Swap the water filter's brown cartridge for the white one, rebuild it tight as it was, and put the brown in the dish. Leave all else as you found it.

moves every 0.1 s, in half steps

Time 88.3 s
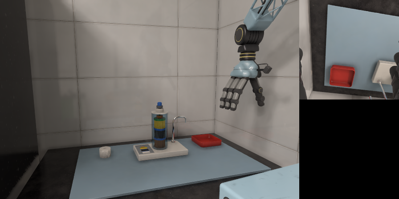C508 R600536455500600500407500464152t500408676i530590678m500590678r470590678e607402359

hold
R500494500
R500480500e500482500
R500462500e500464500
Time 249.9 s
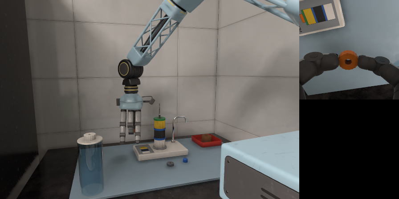C508 R481566462500600500502500400026t500473657i530608670m500522660r470595677e548427402

R533386532500474500500
R536386535498474499500
R542390538498474499500
R545394541500476500500
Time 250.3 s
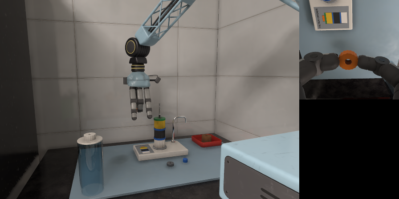C508 R487546468500600500518500402026t500473657i530608670m500522660r470595677e559418399

R552400547501476498500
R558408553501478498500
R566430561498478499500
R573454567498480499500
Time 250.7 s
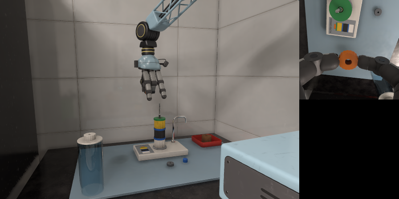C508 R500526480500600500536500407026t500473657i530608670m500522660r470595677e568414397

R573492567500482500500
R563526558500486500500
R540544536
R520540518
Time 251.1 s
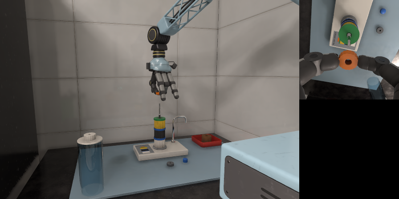C508 R511529490500600500543500410026t500473657i530608670m500522660r470595677e575419403

R503526503
hold
hold
hold
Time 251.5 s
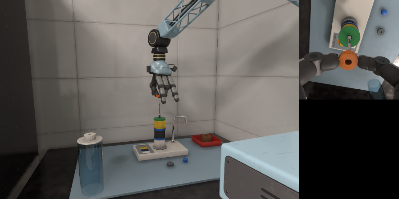C508 R511533490500600500543500410026t500473657i530608670m500522660r470595677e575420404

hold
R501516498
R503532497
R503544497
